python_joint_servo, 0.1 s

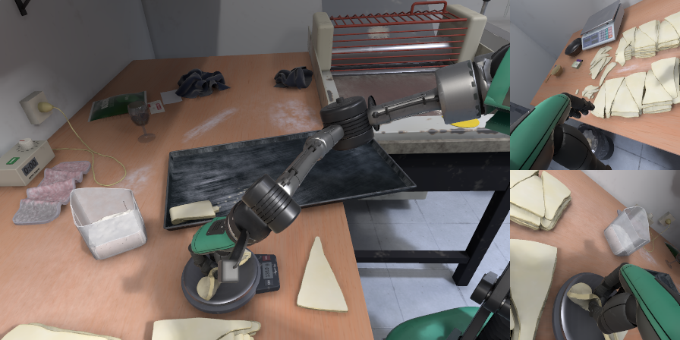R joints 54 55 -41 90 29 -96 81, 562 -441 895, -2 -1 -100, 44 -90 0, 0, tips 15 47 119, 16 60 126, 4 59 125, -12 55 122, -28 88 110. L joints 108 17 -80 85 -115 90 -114, 568 -26 1102, 0 0 -100, -100 0 0, 96, tips 15 12 123, 21 -106 124, 4 -106 125, -13 -107 122, -28 -104 102. Torso joints 239. Camera 720 -113 1388, -50 -63 -60, -75 66 -7
right.servo_j([0.938, 0.967, -0.719, 1.571, 0.509, -1.682, 1.408])
right.gripper.move(0.000)
right.move_thumb(0.015, 0.047, 0.119)
right.move_index(0.016, 0.060, 0.126)
right.move_middle(0.004, 0.059, 0.125)
right.move_ring(-0.012, 0.055, 0.122)
right.move_little(-0.028, 0.088, 0.110)
left.servo_j([1.890, 0.298, -1.398, 1.491, -2.007, 1.564, -1.984])
left.gripper.move(0.096)
left.move_thumb(0.015, 0.012, 0.123)
left.move_index(0.021, -0.106, 0.124)
left.move_middle(0.004, -0.106, 0.125)
left.move_ring(-0.013, -0.107, 0.122)
left.move_little(-0.028, -0.104, 0.102)
torso.move(0.239)

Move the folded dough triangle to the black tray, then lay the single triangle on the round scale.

right.servo_j([0.970, 0.980, -0.696, 1.595, 0.531, -1.734, 1.381])
right.move_thumb(0.019, 0.067, 0.108)
right.move_index(0.020, 0.037, 0.117)
right.move_middle(0.005, 0.051, 0.121)
right.move_ring(-0.012, 0.054, 0.122)
left.servo_j([1.891, 0.300, -1.398, 1.494, -2.007, 1.565, -1.983])
